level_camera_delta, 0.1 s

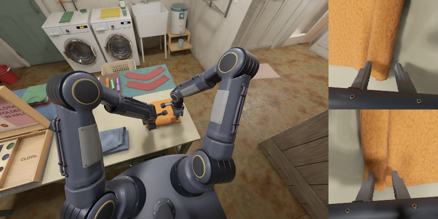R 79 703 420, 2 100 -5, -28 5 96, 30. L -87 691 355, -7 97 23, 27 24 -93, 42. Base. Head -16 56. Camera 1556, 0 83 56, 100 0 0

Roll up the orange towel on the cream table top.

R500500500 L499506500501500500495 B500500500
